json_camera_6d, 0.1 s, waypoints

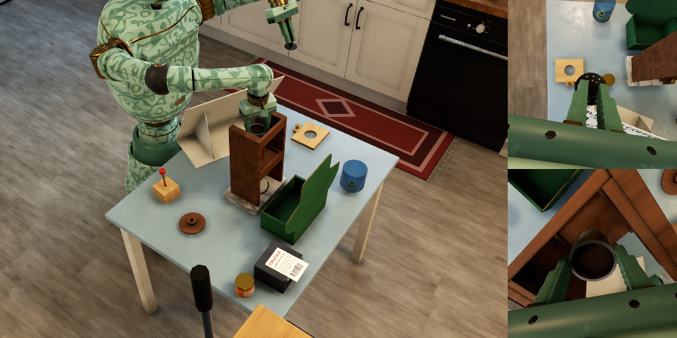R 12 -132 1650, -1 69 72, -91 30 -30, 57. L 129 -462 1775, 32 88 35, -75 47 -47, 13. Base. Camera 1402, 1 -70 -72
{"right": {"position": [0.012, -0.132, 1.650], "rotation": [0.423, 0.659, -0.622, -0.906, 0.299, -0.299], "gripper": 0.057}, "left": {"position": [0.129, -0.462, 1.775], "rotation": [0.576, 0.114, -0.809, -0.750, 0.466, -0.469], "gripper": 0.013}, "base": [0.000, 0.000, 0.000]}

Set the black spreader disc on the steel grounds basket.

{"right": {"position": [0.011, -0.129, 1.655], "rotation": [0.423, 0.660, -0.620, -0.906, 0.295, -0.304], "gripper": 0.047}, "left": {"position": [0.129, -0.462, 1.774], "rotation": [0.575, 0.109, -0.811, -0.751, 0.465, -0.469], "gripper": 0.000}, "base": [0.000, 0.000, 0.000]}
